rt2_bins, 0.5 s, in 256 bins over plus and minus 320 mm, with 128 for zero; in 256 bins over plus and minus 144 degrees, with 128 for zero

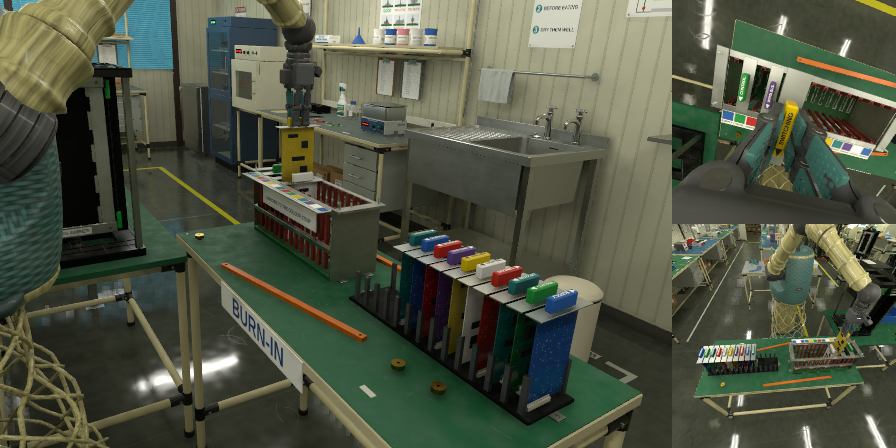R 832 48 351, 1 -1 -100, -18 -98 1, 12. Base. Camera -84 -1080 538, 65 69 -32, 73 -68 4

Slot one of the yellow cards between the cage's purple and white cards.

0 128 128 111 128 128 128 255 128 128 128
